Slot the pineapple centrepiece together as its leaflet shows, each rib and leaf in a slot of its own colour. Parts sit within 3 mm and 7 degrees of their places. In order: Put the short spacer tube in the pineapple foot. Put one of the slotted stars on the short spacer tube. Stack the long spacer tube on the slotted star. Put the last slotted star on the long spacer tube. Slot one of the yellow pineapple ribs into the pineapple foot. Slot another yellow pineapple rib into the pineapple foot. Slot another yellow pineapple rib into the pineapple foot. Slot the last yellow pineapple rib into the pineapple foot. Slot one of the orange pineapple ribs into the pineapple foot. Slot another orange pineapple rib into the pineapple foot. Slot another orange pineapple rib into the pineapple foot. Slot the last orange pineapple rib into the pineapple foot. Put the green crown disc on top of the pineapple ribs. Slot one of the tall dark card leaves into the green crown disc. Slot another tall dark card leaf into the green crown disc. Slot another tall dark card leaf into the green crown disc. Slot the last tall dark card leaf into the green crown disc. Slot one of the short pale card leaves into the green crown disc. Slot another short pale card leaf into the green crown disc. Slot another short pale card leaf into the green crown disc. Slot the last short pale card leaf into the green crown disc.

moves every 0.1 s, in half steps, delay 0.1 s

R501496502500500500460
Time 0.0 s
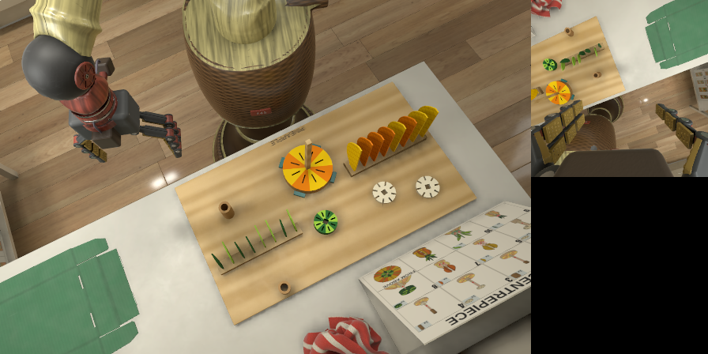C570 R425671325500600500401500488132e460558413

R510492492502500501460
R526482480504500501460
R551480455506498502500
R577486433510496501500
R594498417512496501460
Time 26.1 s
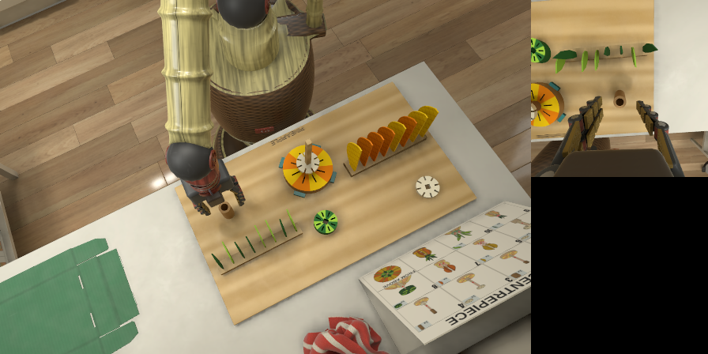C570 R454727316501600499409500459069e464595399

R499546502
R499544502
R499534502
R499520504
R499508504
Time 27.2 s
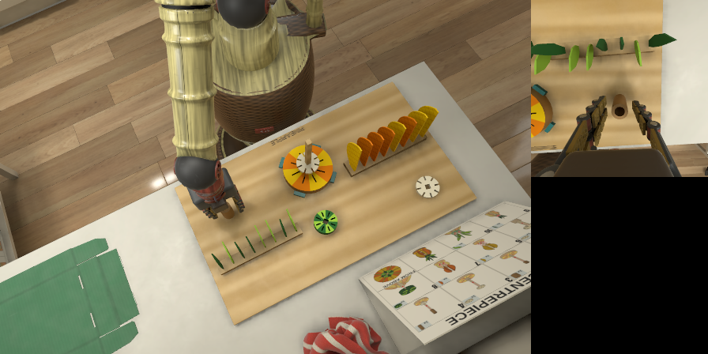C570 R454739316501600500409501459052e463599392

hold
hold
hold
hold
hold
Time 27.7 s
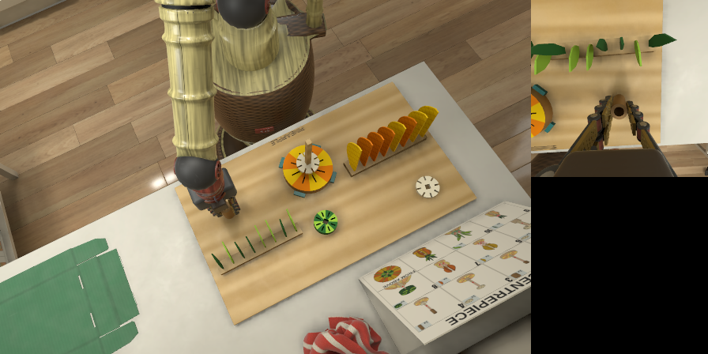C570 R454739316501600500409501459028e463599392

hold
R499494502
R499474502500500500490
R501448502
R503416505
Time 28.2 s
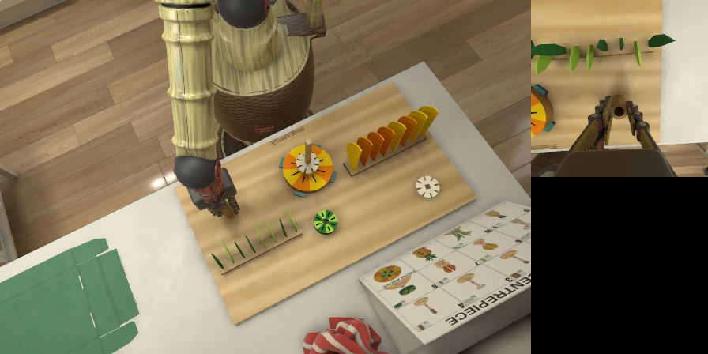C570 R454738316501600500409500459027e463598393

R508392508
R520378511
R535378517
R551384528
R565394536502498499500
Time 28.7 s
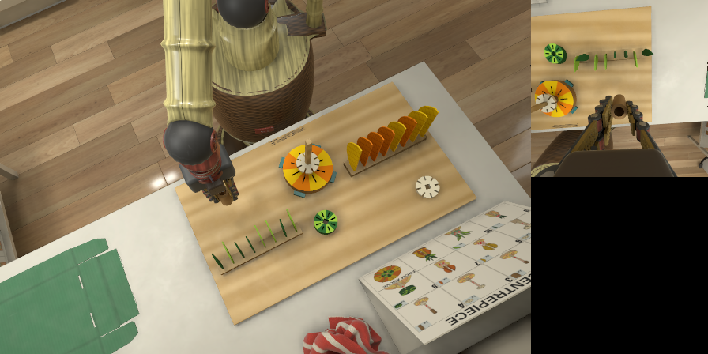C570 R458711318500600499409500459027e466590410

R580408544502496499500
R591422549501494498500
R600436553
R603450556
R603466558
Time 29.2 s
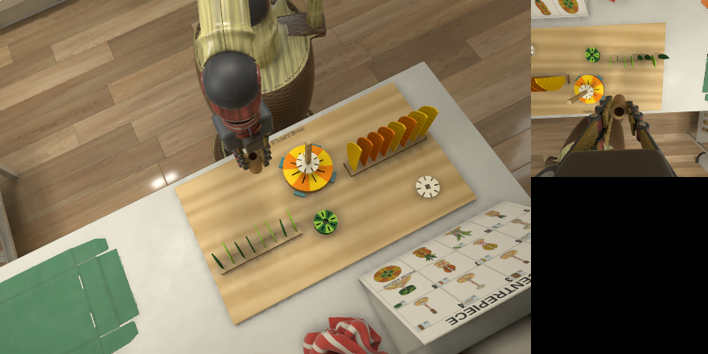C570 R479688330500600498410499456027e469586429

R599480555
R585492547
R567504538
R541512523
R520514511
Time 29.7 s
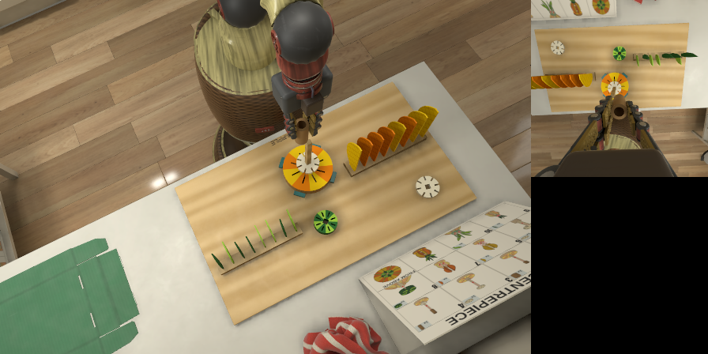C570 R503684343500600499410499456026e468585437

R507510506
hold
hold
hold
hold
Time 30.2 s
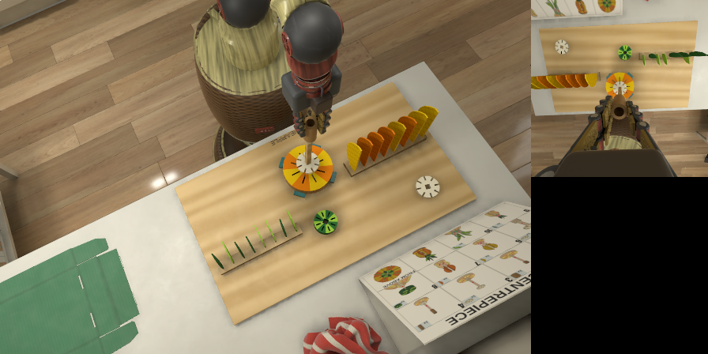C570 R506686344501600499410501456026e468586437

hold
R496498501
hold
hold
hold
R498514501
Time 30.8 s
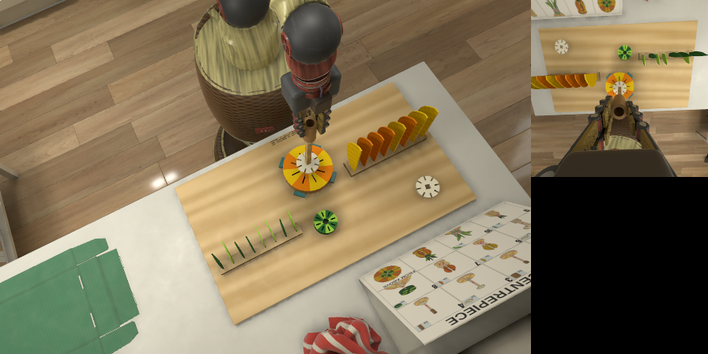C570 R506686344501600499410501456026e468586437

R496530501
R496532501
R498524501
R497520503
R497526503
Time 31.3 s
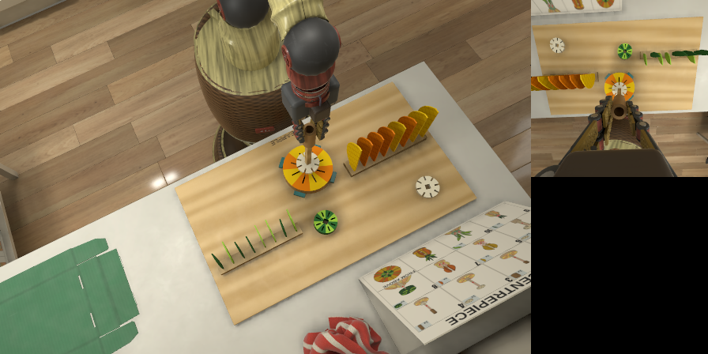C570 R506694344501600500410501456026e469586435

R498544501
R498564501
R498578501
R497584503
R498578506
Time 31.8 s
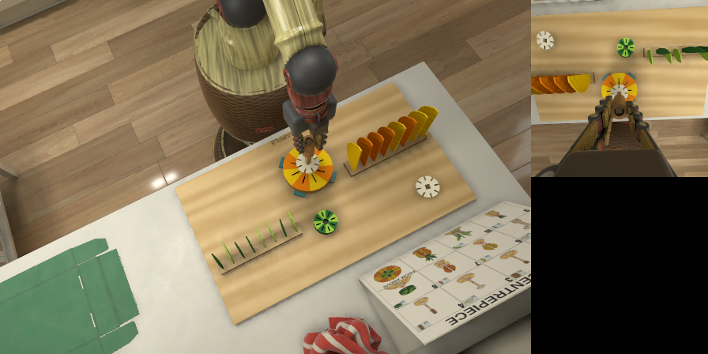C570 R506710344501600500410500456026e471587429

R499566504
R497548503
R497530503
R498510501
R498500501
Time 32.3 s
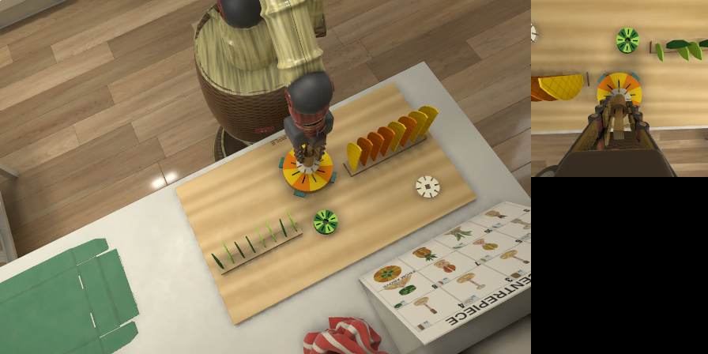C570 R506724344501600500410500456026e474590420

hold
hold
R498498501500500500515
hold
hold
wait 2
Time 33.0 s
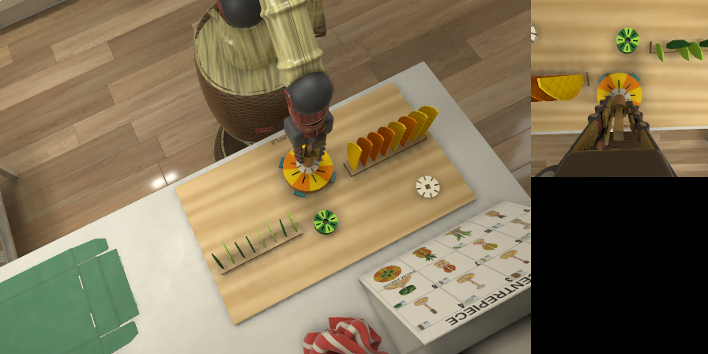C570 R506724344501600499410501456029e475590420

hold
hold
hold
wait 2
R498474501500500500534
R498446501
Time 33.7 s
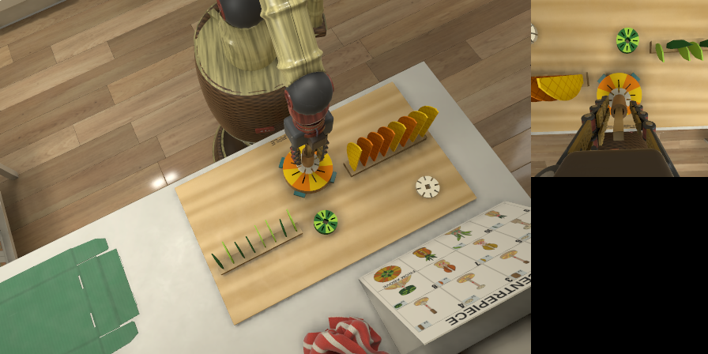C570 R506724344501600499410500456042e475590420

R499414502
R499398502
R498400499
R504416499
R535444493502504501500
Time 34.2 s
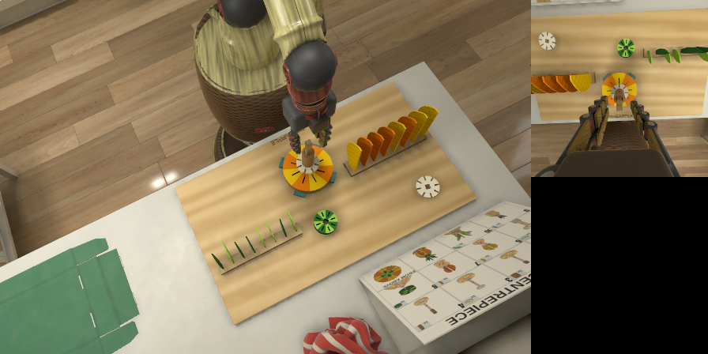C570 R506704344501600499410500456049e470587431

R570470487502506501500
R600492481500510500500
R615502478500512500500
R622510478501512498500
R622516478501512498500
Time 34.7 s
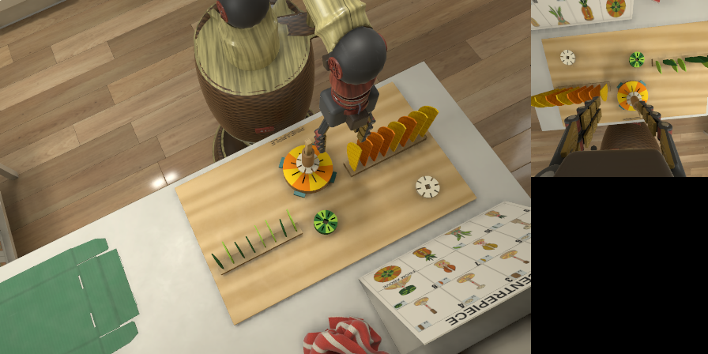C570 R525696340500600499407499462076e476587423

R619526480501512498500
R619536480499510496500
R615548480499510496500
R608556481499510498500
R600570483499512498500
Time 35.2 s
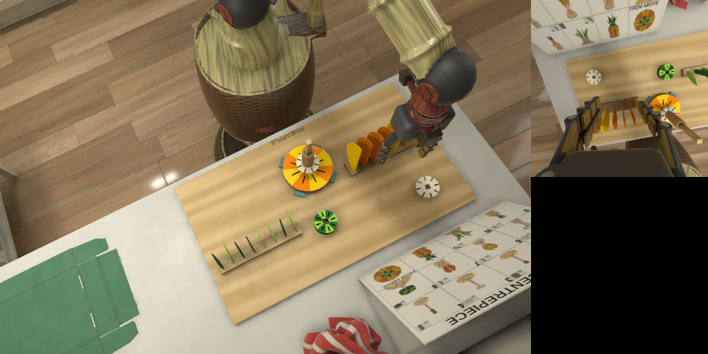C570 R558705335499600500404499472076e494593406

R591584485499512496500
R570596487499508496500
R550598492
R528588497
R512574501
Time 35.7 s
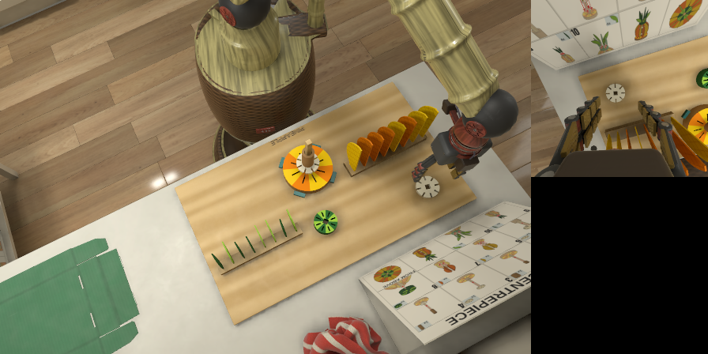C570 R580727331499600500402499480076e513606393

R502552501
R498532501
R498514501
hold
R498498501500500500500
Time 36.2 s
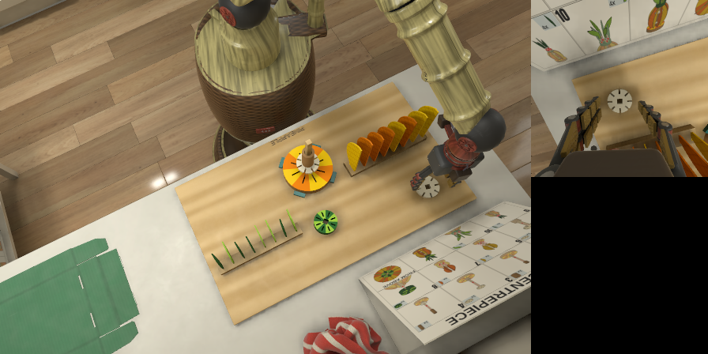C570 R581740330500600499402500479076e518611389

R498496501
hold
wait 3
R498494501
hold
hold
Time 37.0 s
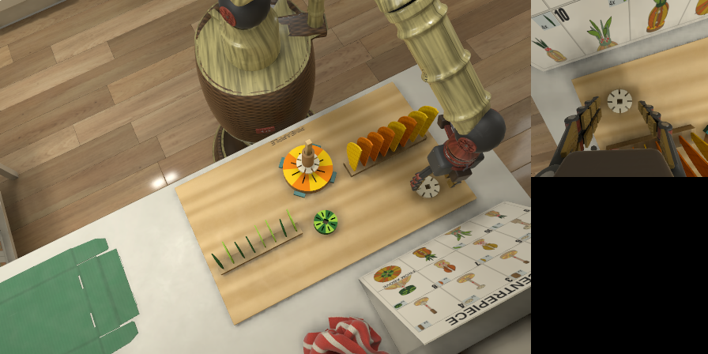C570 R581740330500600499402500479076e518611389

hold
R498514501
R498532501
R498536501
R498524501
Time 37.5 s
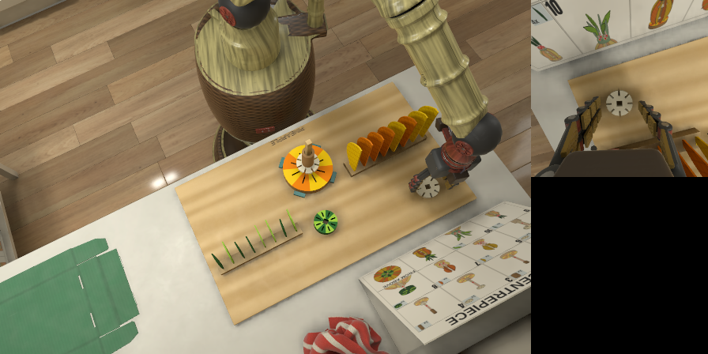C570 R581745330500600500402500479076e519612388

R497510503
hold
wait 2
R498496501500500500471
hold
hold
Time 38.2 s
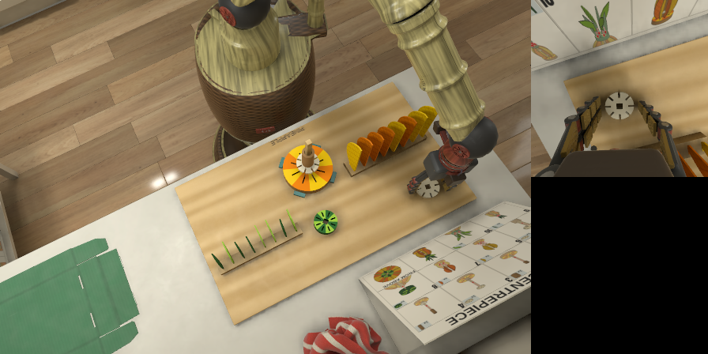C570 R581748330500600500402500479076e520614387

hold
hold
hold
hold
hold
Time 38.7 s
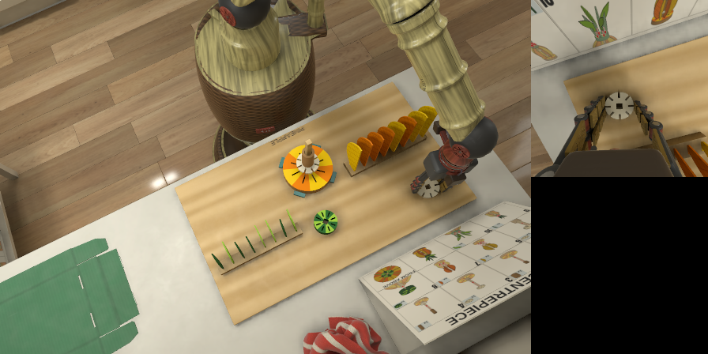C570 R581748330500600500402500479056e520614387

hold
hold
R498492501
R498474501
R498450501
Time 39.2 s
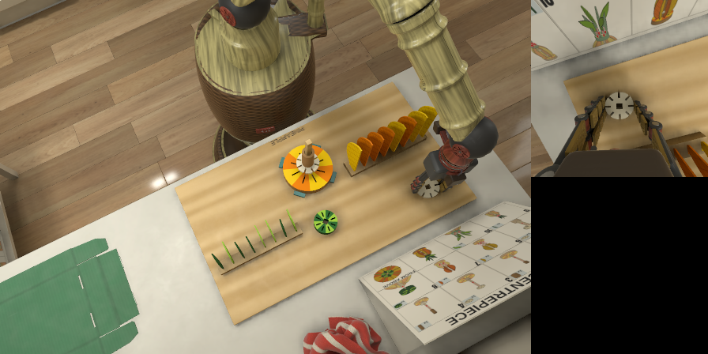C570 R581747330500600500402500479056e520614387

R489418503
R478394507500498500500
R461382508500496500500
R443388512502494501500
R426400516501494502500
